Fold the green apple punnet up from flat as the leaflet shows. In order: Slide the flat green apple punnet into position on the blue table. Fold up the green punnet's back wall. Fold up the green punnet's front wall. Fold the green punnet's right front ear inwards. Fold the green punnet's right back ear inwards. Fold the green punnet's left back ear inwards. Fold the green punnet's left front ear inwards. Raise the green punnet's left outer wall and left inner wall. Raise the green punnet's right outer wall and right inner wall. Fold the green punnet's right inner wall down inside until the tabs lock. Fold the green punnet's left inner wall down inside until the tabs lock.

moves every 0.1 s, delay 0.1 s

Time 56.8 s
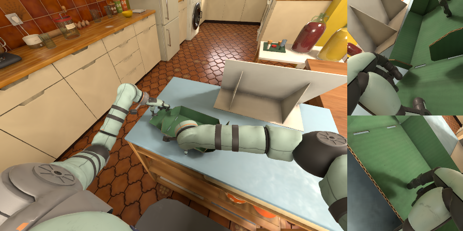C549 R508632323495599488533513594061t513490603i514589604m505537563e569566280 L474628367517598503403518484027t521487590i513432591m505463562e420609300

Ri506502499 L490519508t495501500i500499500e506504498
Ri506501500 L497513504
Ri506499500 L505507499
Ri506498501 L512502495
Ri506496502 L514495494
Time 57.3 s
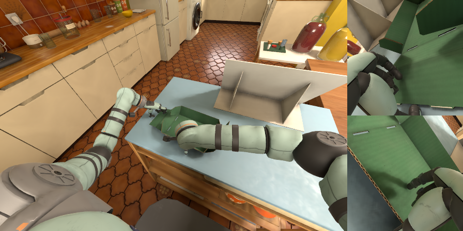C549 R508632324495599488533513593060t513490603i513588603m505537563e569566280 L471635369517598503403518484030t512490591i513432591m505463562e423611299

Ri506495503 L513486494
Ri506493503 L512476495
Ri506491503 L514470494
Ri505491502 L518470490e500496506
Ri505490502 L522473487e503497506
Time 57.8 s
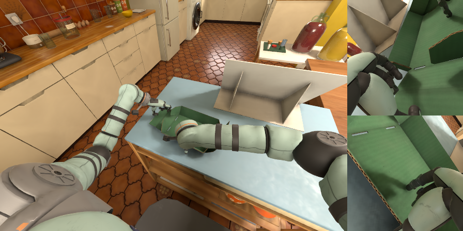C549 R508632324495599488533513593059t513490603i514586604m505537563e569566279 L479624364517598503403517484030t513490591i513431591m505463562e422609300

Ri505490502 L527477486e506498506
Ri505489503 L531482486500499500500e510500505
L533489487500498500500e515503503
L534496488499497499500e518506500
Ri504489502 L533504489499496499500e519509496
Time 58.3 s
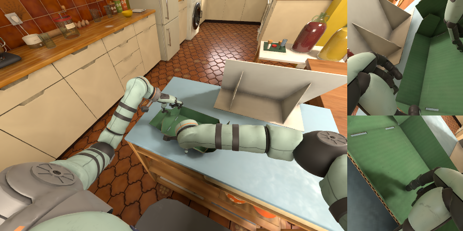C549 R508632324495599488533513593059t513490603i514585605m505537563e569566279 L493615357516599504403517482030t513490591i513431591m505463562e426609302

L530510490500495500500e519511492
L521510493e515509492
L509505497500499499500
hold
hold
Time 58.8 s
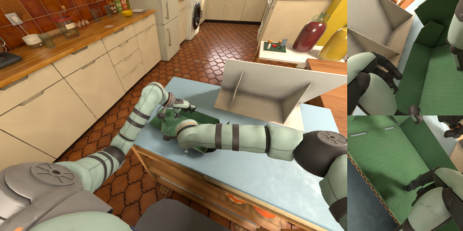C549 R508632324495599488533512594058t513490603i514584605m505537563e569566279 L506618352517598504404517476030t513490591i513431591m505463562e434613300

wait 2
L499500502
L499501503
Ri503490502
hold
L500500501
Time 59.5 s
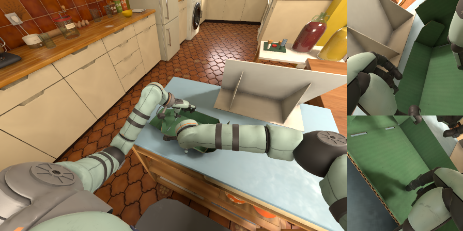C549 R508632324495599488533513594059t513490603i513584605m505537563e569566279 L506619353517598504404518476030t513490591i513431591m505463562e434613299

hold
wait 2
L496484496500503500500
L489470494500506500500
L475474504500506501500
L462485517499504500500e478486510
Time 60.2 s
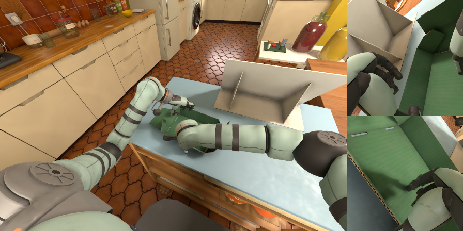C549 R508632324495599488533513594059t513490603i513585605m505537563e569566279 L500610352517599504403517483030t513490591i513431591m505463563e428608304

L456494524499502500500e479489505
L454500528e480489503
L453502529e482489503
L455505527500500500500e486491502
L465518521
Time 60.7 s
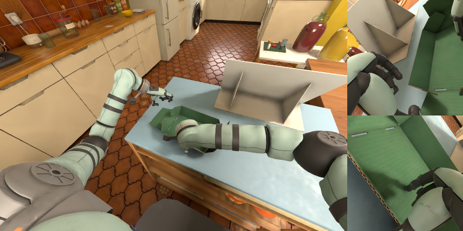C549 R508632324495599488533513594059t513490603i513585605m505537563e569566279 L478609365518598503403518484030t513490591i513431591m505463563e420604306

L477532515
L488541508
L496542503
L499537501
L500529501e511511493
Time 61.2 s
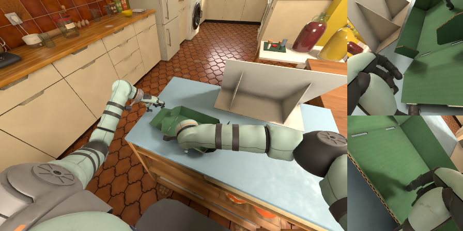C549 R508632324495599488533513594059t513490603i513585605m505537563e569566279 L468630371518598502403518485030t513490591i513431591m505463563e421608301

L501519500
L502512499
L505505497
L507501496
L509501496
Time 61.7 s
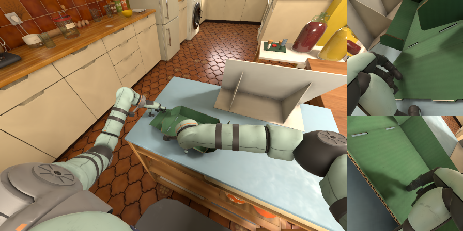C549 R508632324495599488533513594059t513490603i513585605m505537563e569566279 L470635370517598503403518484029t513489591i513432591m505463563e423610299

L509501496t500501500
L506501497
L504501498
Ri505489503 Lt503499500
hold
Lt504499500i500499501
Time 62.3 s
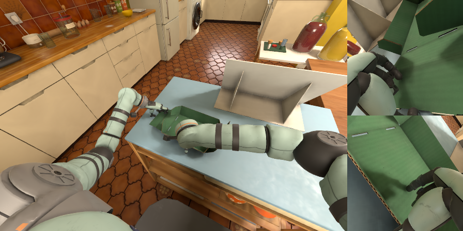C549 R508632324496599488533513594059t513490603i512585605m505537563e569566279 L472635369517598503403518484031t510491591i513432591m505463563e424611299

hold
Lt505498499
L503498499
L504494499t506498499
L506489498500499500500t506498499
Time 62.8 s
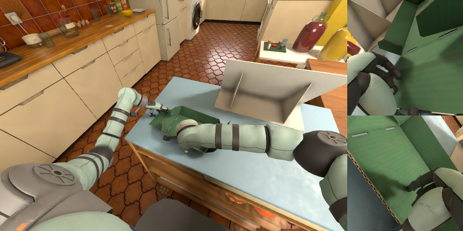C549 R508632324496599488533512594059t513490603i512584605m505537563e569566279 L472635368517598503403518485031t511491591i513431591m505463563e424611299

L507486497
Ri506490502 L508486496i499499502
L509487495
L509490496t505498499
L507493497
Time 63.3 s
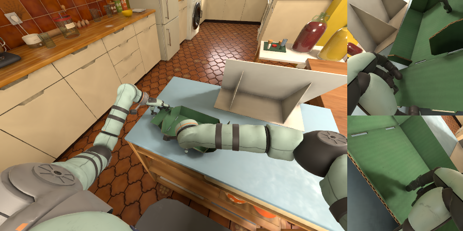C549 R508632324495599488533513593059t513490603i513584605m505537563e569566279 L475628367518598504403518484030t513490591i513431592m505463563e422610299

L500500501e503501500
L491508506t504499499i500501500e502500500
L486515508t503500499e501500499
L486520508t502500499e502502499
L491518505
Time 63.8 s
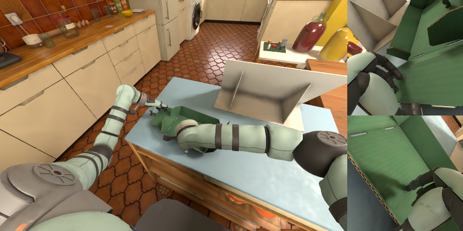C549 R508632324495599488533512593059t513490603i513584605m505537563e569566279 L471633370518598503403518484029t517488590i513431592m505463563e423610300

L497511502t498501500i500500499
Ri504489502 L505505497t497502500
L513501492t496502500
L514493491t498501500
L513484493
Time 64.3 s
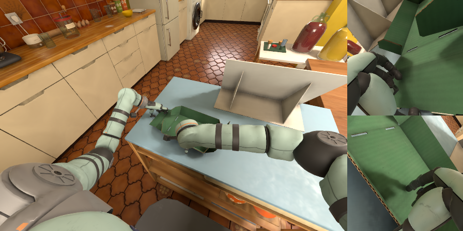C549 R508632324496599488533512593058t513490603i512584605m505537563e570566279 L473634368518598503403518484032t510492592i513433590m505463563e424612298

L515476492
L519471490t504497498i499498502
L523470488t505496498e502496506
L525472487i500499501e505497506
L529478486499499500500e508499505
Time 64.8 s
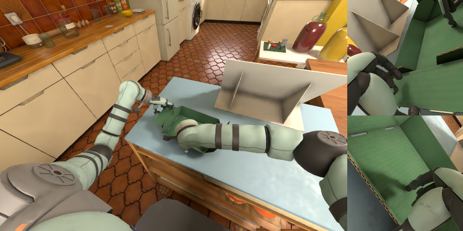C549 R508632324495599488533513594059t513490603i513584605m505537563e569566279 L483620362517598503403517484029t513489590i513431592m505463563e424610300

L533483486499498500500i500501500e512501504
L535491486500497500500t501501500e516504501
L535498487500496499500t500501500e519507498
L533504489500496499500t499502500e520509495
L530510491500496499500e520510492
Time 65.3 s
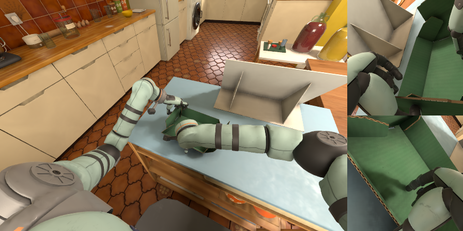C549 R508632324495599488533512594059t513490603i513584605m505537563e569566279 L501616355517599504404517478031t513490591i513432592m505463563e432612301

L520509494e515508493
L509505498499498500500t501498499
hold
Lt504496499
Lt504495499m500502499
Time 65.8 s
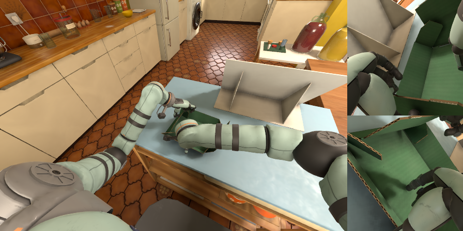C549 R508632324495599488533513593059t513489603i513586604m505537563e569566280 L506618353516599505404517476033t510493591i513432592m505462563e436614300

hold
Lt505495498
L501500506499499501500t504501502i500495504
Ri504489503 L505492514497496508500t503509510i500489510
Rt500501500 L507489521496493513500t501515514i500485512m500499500
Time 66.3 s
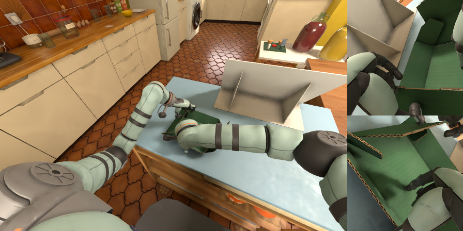C549 R508632324495599488533512594059t513489603i513585605m505537563e569566279 L507617355511599503404511473034t516491594i512426597m505464562e438611303

L503493523495491515500t495518509i500485507
L499500521495491515500t498512504
L496505519494492515500t501506500
R500512496493498502500 L494506517494492515500t504501500
R501513496494496503500 L493507513494493514500t502500499
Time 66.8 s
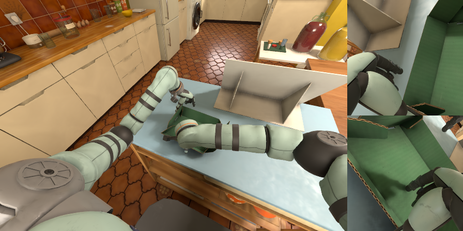C549 R508632324495599488532513594058t513490603i513585605m505537563e569566279 L505617366483598491411481458059t516509604i512411604m505463562e444599316

R501513496496495505500t500499500 L492508509494495513500t500500499
R502513496496494505500 L493508505493496513500
R502513496496493505500i504489502 L493506500494497511500t499500500
R502513496496493505500 L493503493497499506500e501501499
R503512496495494504500t499502501 L493500489t501499500
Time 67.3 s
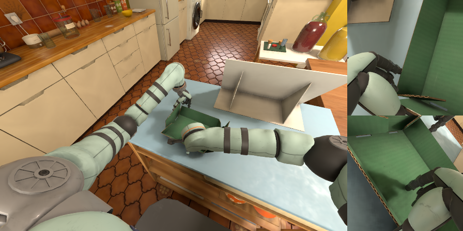C549 R509632323490599492522510597060t514488603i514585605m505537563e575568276 L500621366464591480420459456059t515509603i512410603m505463562e447595319

R503512496495494504500 L494499487501500498500
R503512496495492505500t498503500 L496499488502500497500t501498500i501501500
R505512496495487505500t498503500i501489502 L497499488501500497500t502498501
R508512497494484504500i501490502 L500498489501500497500t502497501i502501501
R508512498493483504500 L504499492t502497501m500502500
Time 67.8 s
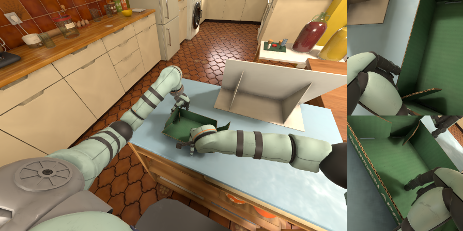C549 R511632322485599492502509600057t513491603i516583605m505537563e584570273 L499620360468593482419463455057t514507603i512412604m505462562e442598316

R508513498493483504500i500491502 L507500494501501499500t502497501i502499500
R508513498493483504500t499502501 L510501493501500498500
R507513499493486503500 L512502491502499495500t504497500i501500500m500501500
Rt498503501i499490502 L511504491504497492500t505498500
R504513498494497499500t495505501i499490502 L509505491506496489500t508498500
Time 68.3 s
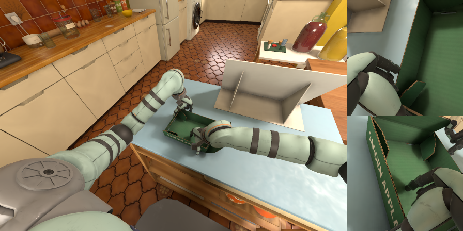C549 R514632323482598487478509597059t517489603i514584605m505537563e589570270 L503620357473595485417469453058t507508603i512410603m505463563e443600315

Rt494506501 L507508492509496488500t511498500i502501501
Rt493506500 L504510494512496487500t514497501e489527470
Rt492504500 L500513496514495486500
Rt491502499i500490501 L496515498514493485500t517494504m501503499
R503512500t492502500 L491517501514491485500t520493505m501504497
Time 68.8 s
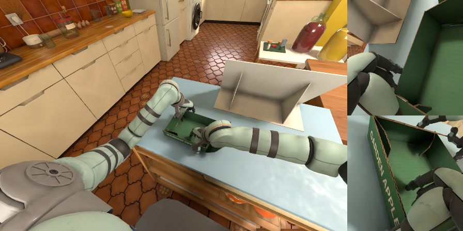C549 R514632323483598487477509597055t516494603i514586605m505537563e589570271 L506622356492600503417495445061t501510600i514410604m505463564e439610306

Rt492502500i498490502 L490519504515491486500t518495503i500501500m500500499
R503513501i498488502 L488525507516491487500t519496504i499500500
R500501505500500500500i498486503 L501504504496502502500t521493504i499503501
hold
Rt499501500 Lt517495502
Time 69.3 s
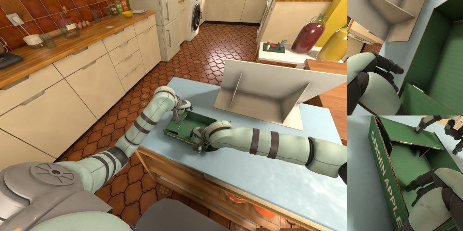C549 R514632324483598489477507597052t509494603i513581606m505537563e590570271 L505620357494599512420502440055t511506604i513413604m505464562e437614300

hold
Rt500501500i499495500 Lt510493502
Rt500501500i499495500 Lt510494501
Rt501501500i500495500 Lt510496501
Rt501500500 Lt509497500
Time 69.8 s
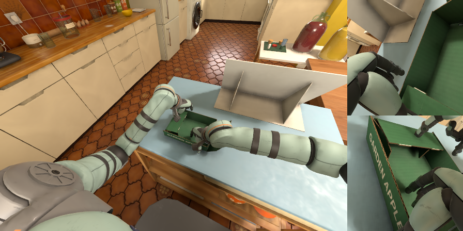C549 R514632323483598488477508597051t510495603i512580605m505537563e590570269 L505620356496599512420504440055t513507604i513415605m505464562e437613300

Rt501500500
Rt501500500
Ri501494501 Lt508496501
Rt501500501i501493502
hold
Rt501501500
Rt500502500 Lt508496501
Lt507496501
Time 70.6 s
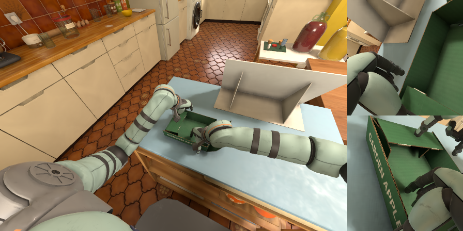C549 R514632323483598488477508597053t514493603i513580606m505537563e589570269 L505620356496599512420504440055t512507604i513415605m505464562e437613300

Ri501495501
hold
Ri501496501
Ri501496500 Lt507496500
Ri501497500 Lt506496500
Ri500497500
hold
Lt505496501
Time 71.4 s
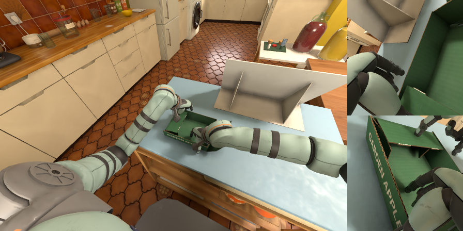C549 R514632323483598488477508597052t514494603i513581605m505537563e590570270 L505620356496599512420504440054t511506603i513415605m505464562e437613300

hold
Rt499500499i501496501
hold
Rt500500499
Rt498500500
Rt500500501i501496501
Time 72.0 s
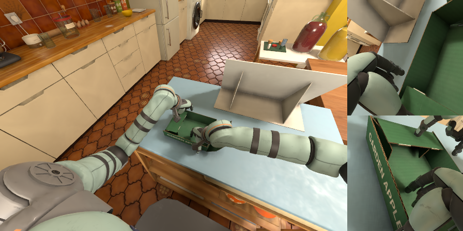C549 R514632323483598488477508597052t515494602i513581606m505537563e589570270 L505620356496599512420504440055t511507603i513415605m505464562e437613300

hold
Rt500501500
hold
Rt500501500
hold
Rt501500500
hold
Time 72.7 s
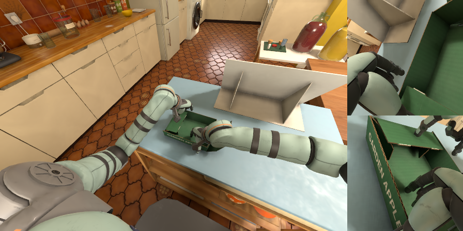C549 R514632323483598488477508597052t515494603i513581606m505537563e589570270 L505620356496599512420504440055t511507603i513415605m505464562e437613300

hold
Rt501500500
hold
Rt501500500i501497500
Rt501500500
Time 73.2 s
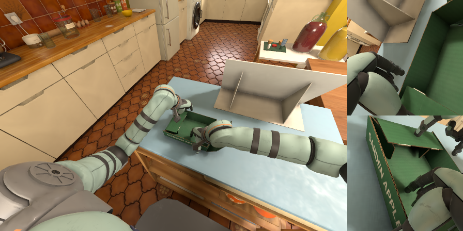C549 R514632323483598488477508597053t517494603i513581606m505537563e589570270 L505620356496599512420504440055t511506603i513415605m505464562e437613300

hold
Rt501500500
Rt499500500i501496501
Rt501500500
Rt499501500i501495501
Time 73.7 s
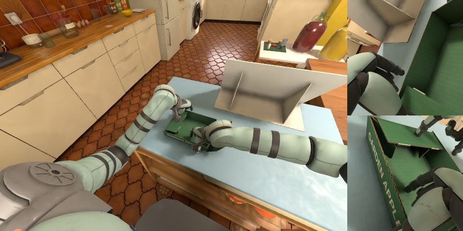C549 R514632323483598488477508597053t518493603i513581605m505537563e589570270 L505620356496599512420504440054t511506604i513415605m505464562e437613300

Ri501494501
Rt498501500
Rt500500501
Rt500500501i501493501
Rt500501500
Rt498501500
Rt498501500i500493502
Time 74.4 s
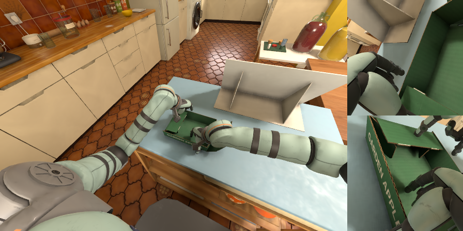C549 R514632323483598488477508597053t518493603i513581605m505537563e589570270 L505620356496599512420504440054t511506604i513415605m505464562e437613300

Rt499501500
Ri500495501
R500503499
Ri500497500
Ri500498500
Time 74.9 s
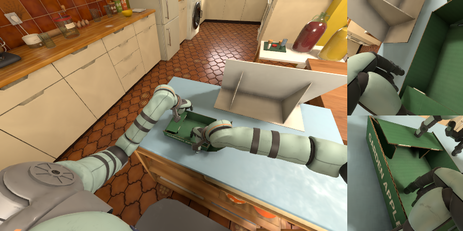C549 R514632323483598488477508597051t518494603i513579606m505537563e590570270 L505620356496599512420504440054t511506604i513415605m505464562e437613300

hold
hold
Ri500498500
hold
hold
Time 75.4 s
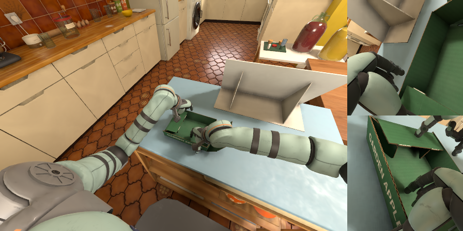C549 R514632323483598488477508597052t518494603i513579606m505537563e590570270 L505620356496599512420504440054t511506604i513415605m505464562e437613300

hold
Ri501498501
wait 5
Ri500499500
Ri501500500
Rt500500501
Ri500501500
Rt500501500
Rt500501500
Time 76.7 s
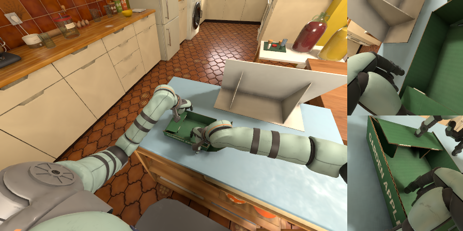C549 R514632323483598488477508597052t518494603i513580606m505537563e590570270 L505620356496599512420504440054t511506604i513415605m505464562e437613300

hold
Ri501502499
hold
Ri501503499
hold
Ri500502500
Ri500501500
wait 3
Ri501500500
hold
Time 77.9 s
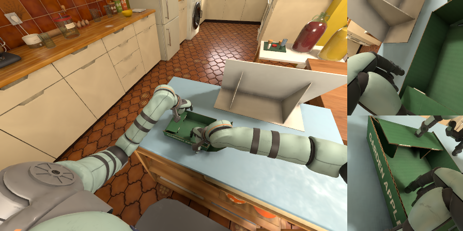C549 R514632323483598488477508597052t518494603i513580606m505537563e589570270 L505620356496599512420504440054t511506604i513415605m505464562e437613300

R498504498497506499500 L499505503498495499500t506501499i500496499
R495506496495513498500 L498506506494490501500
R496508495494511497500t496497500i500499500 L498506507491487503500
R498510495493504496500t495496500i500497501 L498505506489486503500t506499500
R499512496493501496500 L497503506488489504500
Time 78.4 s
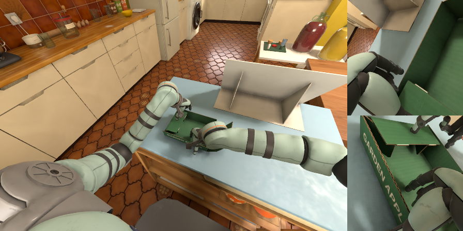C549 R512632322484598487490512599056t515492603i514583605m505537563e586570272 L503622358490599497432491427057t514507603i513412604m505464562e443612303

R500514497494501497500t497498500i499493502 L497501507488492505500
R500515498i500491502 L495498508488495506500t501499500
L493496508489498506500
Ri500490502 L490496509491499506500
L487496510494500505500t499499500
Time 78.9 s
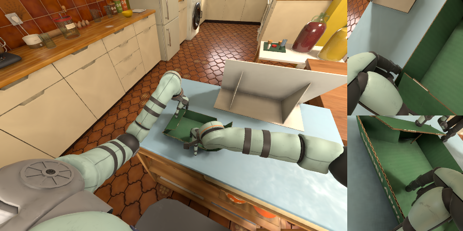C549 R512632323486598488491511599058t513489603i513583605m505537563e585569273 L500621361480595474440468427056t517506603i513412604m505464562e449606311

L486497510496501504500
L486498509497501503500t499499500
L490499506498501501500t498502501
Lt497503501
Lt497503501
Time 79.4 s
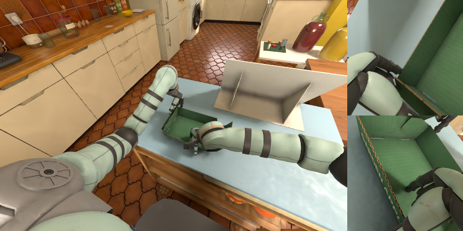C549 R512632323486598488491511599058t512489603i513583606m505537563e586569272 L494620365476592470441461429058t515508603i513412604m505464562e447603313

Rt501501500 Lt498503500
hold
hold
Li499498499
Rt499499500
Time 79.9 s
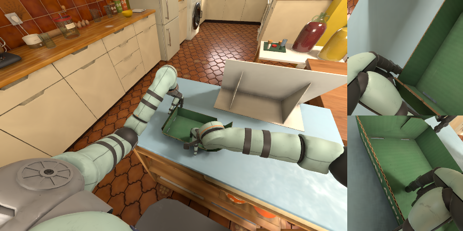C549 R512632323486598488491511599057t513490603i513582606m505537563e586569272 L494620364476592470441462429060t513511603i513412604m505464562e447603313

hold
Li500499500
hold
hold
Rt500501500
hold
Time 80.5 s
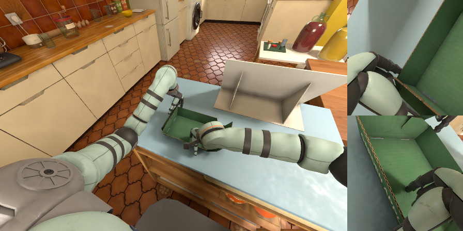C549 R512632323486598488491511599059t513489603i513583606m505537563e586569272 L494620364476592470441462429061t513511603i513411604m505464562e447603313

Rt500502500
Rt500501500
Rt500500501
Rt500499500
hold
hold
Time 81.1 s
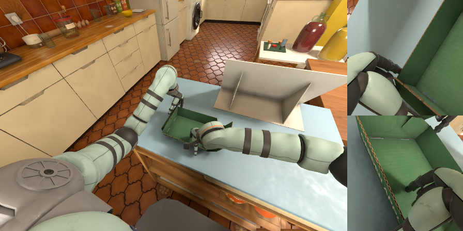C549 R512632323486598488491511599059t513488603i513583606m505537563e586569272 L494620364476592470441462429061t513511603i513411604m505464562e447603313

hold
Rt500501500
hold
Ri501492501
hold
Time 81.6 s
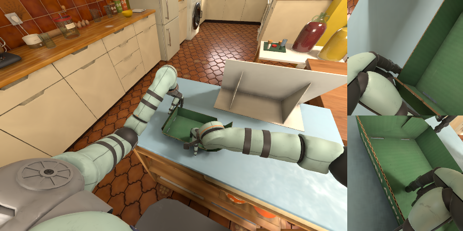C549 R512632323486598488491511599057t513490603i513583606m505537563e586569272 L494620364476592470441462429061t513511603i513411604m505464562e447603313

hold
hold
hold
R503514497492494500500 L500500499499502502500
R506514498492489501500 L500501498498503503500
R507513499492487502500i501491502 L499500496499502502500
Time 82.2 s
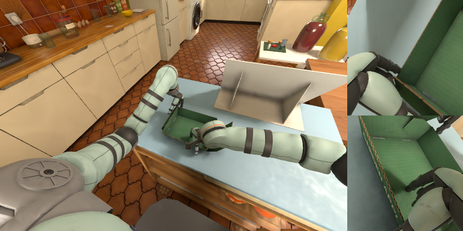C549 R513632323486598486483511598058t513490603i513583605m505537563e587569271 L494620364473591469440459431061t513511603i512410603m505464562e448602313

R506513499492488502500t499500500 L498499493501502500500
R505513498493489501500 L498499492502503498500
R505513498493490500500 L498500493i501502501
R504513498493494500500t499500500 L499500496500501499500
Ri500492501
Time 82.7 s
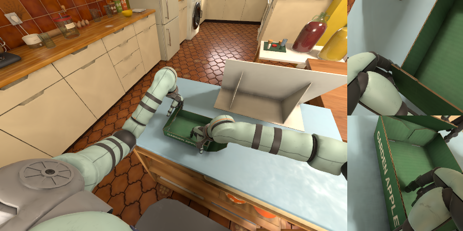C549 R515632323485597482465512593057t513489603i514582606m505537563e590569270 L493620360474592472437462432061t513511603i512410603m505464562e445604311

hold
hold
Rt498501499 Lm500500501
Li501502501
Rt498502499
Rt499503500i499492501
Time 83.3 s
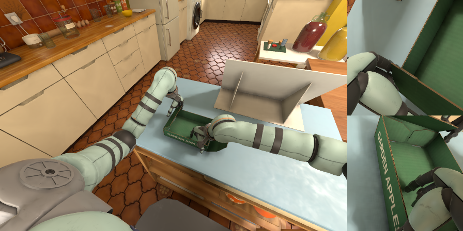C549 R515632323485597482465512593056t512490602i514582605m505537563e590569270 L493620360474592472437462432061t513511603i513411604m505464563e445604311

Rt500504501
Rt500504502 Lm500499500
hold
Rt500502501 Lm500500499
hold
Rt500500499
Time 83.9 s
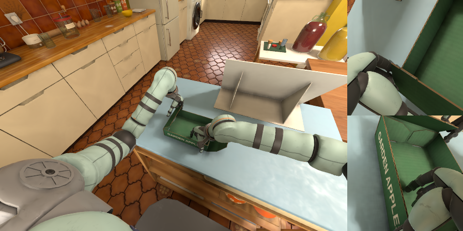C549 R515632323485597482464512593053t513494604i513582605m505537563e590569270 L493620360474592472437462432061t513511603i513411604m505463562e445604311

hold
Li501501500
Rt500501500
hold
Li501499500
Ri499492501 Li501497499
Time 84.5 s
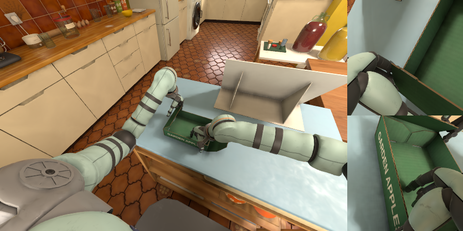C549 R515632323485597482464512593052t514495603i513582605m505537563e590569270 L493620360474592472437462432059t513511603i513414605m505463562e445604311

hold
hold
Rt499500500 Li500498499
Li500497499
Ri498492502
Li500497499
